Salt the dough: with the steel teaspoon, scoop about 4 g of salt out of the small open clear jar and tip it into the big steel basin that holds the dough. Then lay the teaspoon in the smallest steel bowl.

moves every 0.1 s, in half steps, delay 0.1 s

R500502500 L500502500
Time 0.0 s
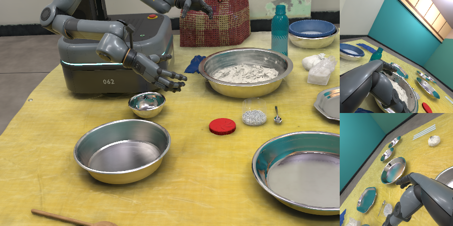C530 R491654590582532547534539414096t517487622i529606624m506607625r482607621e383624657 L514658746504532405400509499096t517513622i529394624m506393625r482393621e415620829

R500506500
R500512500e499510498 L500500500e499502508
R500522500e499520498 Le500508513
R500528500e499528498 Le502512517
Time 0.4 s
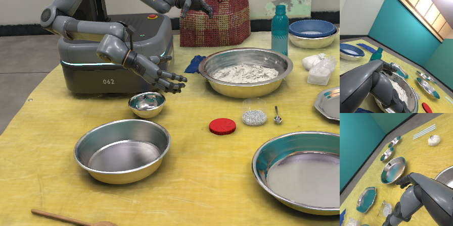C530 R491655590582532547534539414096t517487622i529606624m506607625r482607621e383625657 L514658746504532405400509499096t517513622i529394624m506393625r482393621e415620830

R500532500e499530498 Le502514517
R500534500e499532498 L500502500e502516517
R500534500e499530498 Le503514516
R500528500e499524498 Le502510514
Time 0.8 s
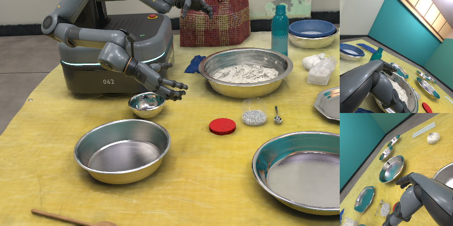C530 R491662590582532547534539414096t517487622i529606624m506607625r482607621e383632657 L514658746504532405400509499096t517513622i529394624m506393625r482393621e415624833

R500518500e499516498 L500504500
R500510500 L500504500
hold
hold
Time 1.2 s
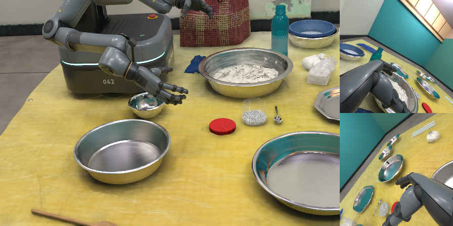C530 R491665590582532547534539414096t517487622i529606624m506607625r482607621e383636657 L514658746504532405400509499096t517513622i529394624m506393625r482393621e416626835

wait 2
Rm500499500
Rm500488501r501494501
Rm500457489r503467498
Ri500499500m500442465r505439475
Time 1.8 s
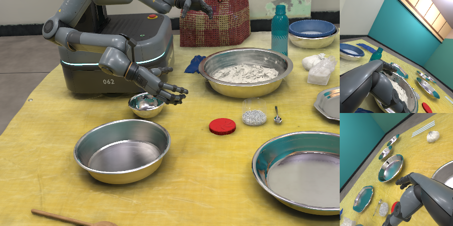C530 R491665590582532547534539414096t517487622i529606624m506599625r482603622e383636657 L514658746504532405400509499096t517513622i529394624m506393625r482393621e416626835

Rm500456456r504445454
Rm500480466r502470451
Rr500492473
Rm500498493
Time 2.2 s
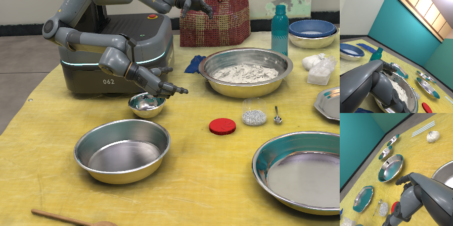C530 R491665590582532547534539414071t517487622i529605624m506545581r487540574e383636657 L514658746504532405400509499096t517513622i529394624m506393625r482393621e416626835

Rm500500495r500500495
R506504500497498500500t500505501i499490501m500500497
R520508504491496502500t500510502i499485501
R535512510484492506500t500510501i499485497
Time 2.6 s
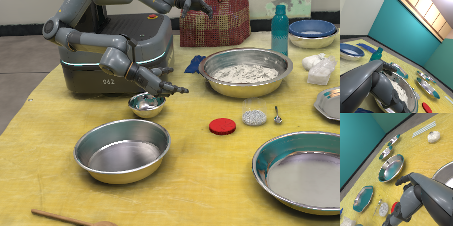C530 R492666590582534547534537414065t517490623i528599625m506544575r487540567e383636657 L514658746504532405400509499096t517513622i529394624m506393625r482393621e416626835

R550516515475486508500t500511500i499487490
R561520519470484508500t500511494i499487485
R564522519468484509500t500513488i499489488
R564522519469484510500t500512485i499490494
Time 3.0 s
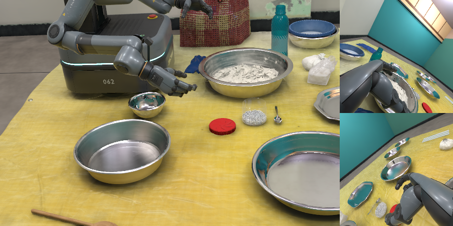C530 R503670594574547548542523412039t517505621i527579612m506544575r487540566e388639653 L514658746504532405400509499096t517513622i529394624m506393625r482393621e416626835

R564520519468486509500t500511489i499490499
R564520519468486509500t500510495
R565522521468484509500t500510499i499495500
R565522521468484509500t500508500i500499500
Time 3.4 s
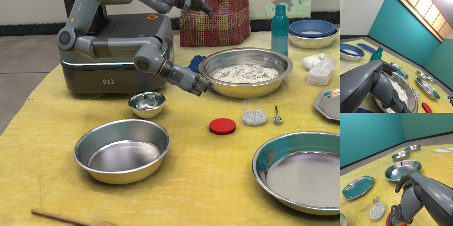C530 R517675598564563543552505415020t517519608i526568609m506544575r487540566e397643648 L514658746504532405400509499096t517513622i529394624m506393625r482393621e416626835

R562522520469484510500t501502499i500495498m500500499r500500499
R562522520469484510500t500497500i500498500m500500499r500500501
R565522521468484509500t500501500m500499500
R564522522470484508500t500503500m500500501r500500501
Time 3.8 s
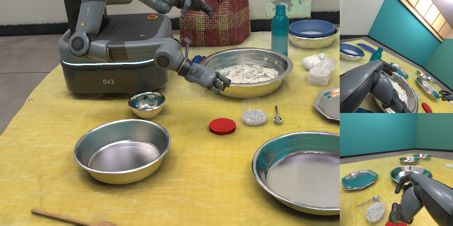C530 R531680602554577534563490423015t518523608i526564609m506544574r487540567e407648645 L514658746504532405400509499096t517513622i529394624m506393625r482393621e416626835

R564522522470484508500t500505500
R562522520468486509500t500505498i499495498m500500499r500500499
R564522522468486509500t501510496i499489495m500500497r500500497
R564522522468484509500t500501500i500501500m500500499r500500499
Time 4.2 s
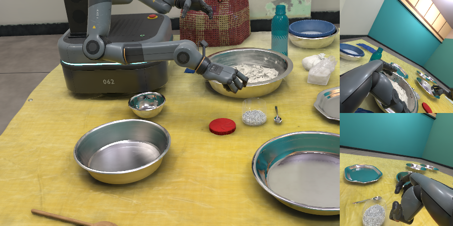C530 R545685606545587520573477435008t518529607i525562608m506544575r487540567e420651644 L514658746504532405400509499096t517513622i529394624m506393625r482393621e416626835

R564522522468484509500m500500501r500500501
R562524523471484509500
R562524523471484509500
R561522522470484508500t500499500
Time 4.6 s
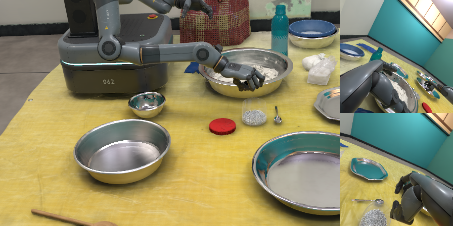C530 R558689610537593504582470452009t517529607i526564609m506544575r487540567e433652644 L514658746504532405400509499096t517513622i529394624m506393625r482393621e416626835

R557520520472486508500
R546518516477488507500
R534514513483492504500
R523510509489494502500
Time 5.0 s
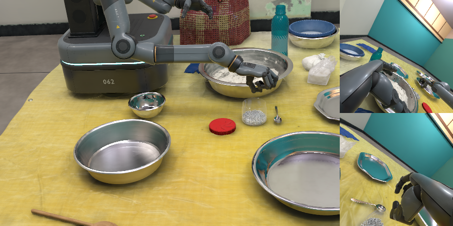C530 R570693614532594489588466467009t517528607i526564609m506544575r487540567e445652645 L514658746504532405400509499096t517513622i529394624m506393625r482393621e416626835

hold
hold
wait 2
R500504500
R500506500
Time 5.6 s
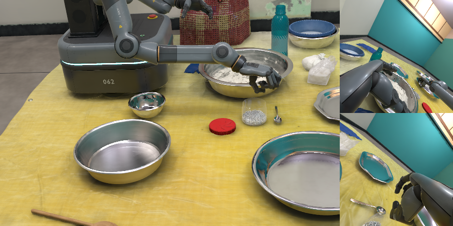C530 R572694614531594486589466470009t517528607i526564609m506544575r487540567e448652646 L514658746504532405400509499096t517513622i529394624m506393625r482393621e416626835

hold
hold
R509512511501504504500
R518522521502508506500
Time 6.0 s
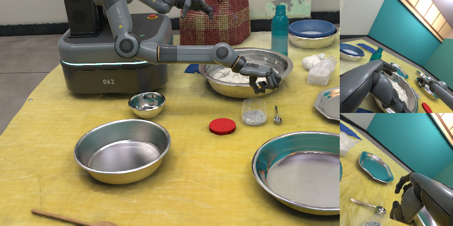C530 R572694614531594486589466470009t517528607i526564609m506544575r487540567e448652646 L514658746504532405400509499096t517513622i529394624m506393625r482393621e416626835

R526532533504510507500
R529540541505512512500
R531548542505512512500
R530554538505512512500e551488522
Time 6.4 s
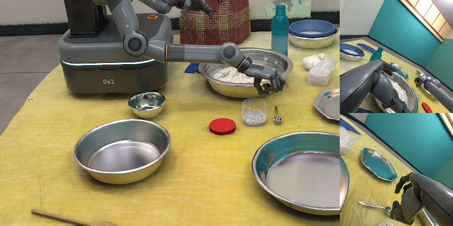C530 R577701621524596487588473462009t517528607i526564609m506544575r487540567e457652653 L514658746504532405400509499096t517513622i529394624m506393625r482393621e416626835

R524560532505512512500e549482508
R518562524505512512500e549480505
R511560516505512512500e545478504
R509552508504510507500e539480506
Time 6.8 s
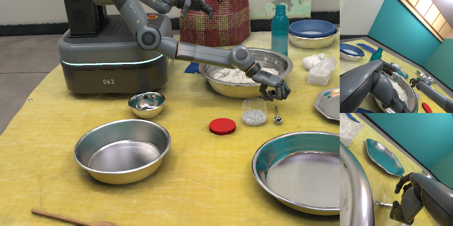C530 R582714628514598489587482453009t517528607i526564609m506544575r487540567e468649657 L514658746504532405400509499096t517513622i529394624m506393625r482393621e416626835

R504542502
R501534502
R501524502
R501516502
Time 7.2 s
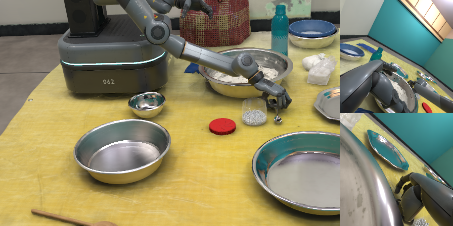C530 R582723629510599490585486449009t517529607i526564609m506544575r487540567e476645659 L514658746504532405400509499096t517513622i529394624m506393625r482393621e416626835

R498514501
hold
Rt500498502
hold
Rt500501502i500498500
Rt500503502i499495500
